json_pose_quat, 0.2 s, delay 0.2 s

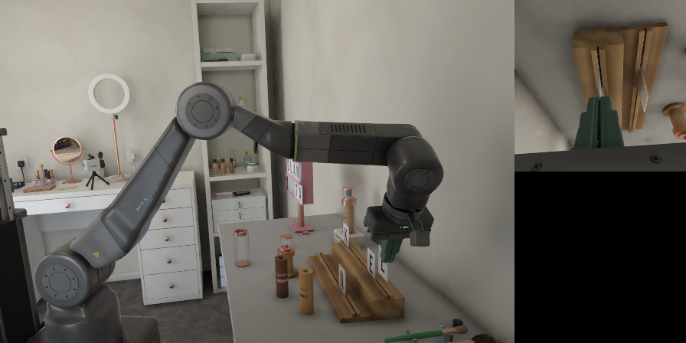R 697 81 136, -9 44 -89, -98 -21 0, 1. Base. Camera 552 -657 457, -15 97 -19, 99 14 -5
{"arm": {"position": [0.697, 0.081, 0.136], "rotation": [0.147, -0.757, 0.610, 0.180], "gripper": 0.001}, "base": [0.000, 0.000, 0.000]}

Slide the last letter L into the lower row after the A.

{"arm": {"position": [0.677, 0.122, 0.198], "gripper": 0.000}}
